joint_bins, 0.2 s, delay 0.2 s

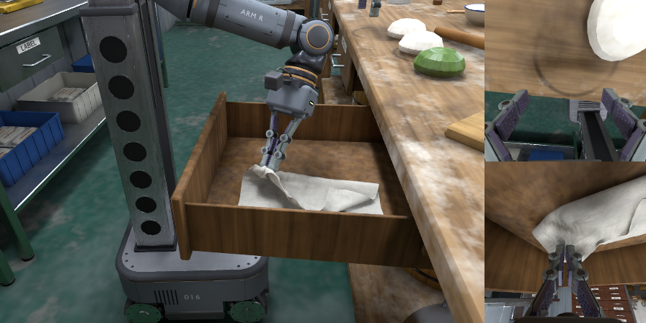R joints -20 3 90 -24 -92 -48, 214 -337 711, -34 -45 -82, 80 -60 1, 3. L joints 22 0 78 0 -99 0, 532 217 854, 0 0 -100, 0 -100 0, 106. Torso joints 805. Camera 164 -908 1079, 0 84 -54, 100 -1 -3

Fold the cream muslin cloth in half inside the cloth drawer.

128 128 128 128 128 128 14 128 128 128 128 128 128 255 128
